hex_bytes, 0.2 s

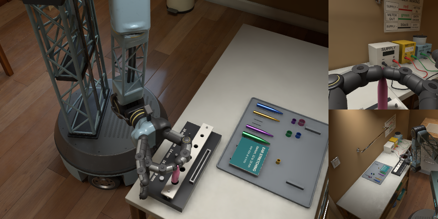R 29 736 457, 52 -6 -85, -85 6 -52, 0, tips 0 -12 158, 30 95 176, 0 9 160, -30 105 172. Base. Camera 881, 0 75 66, 100 0 0

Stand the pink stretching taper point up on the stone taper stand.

7C97FB7F08038177F0FFF800800800800800800800800800800800800800800800
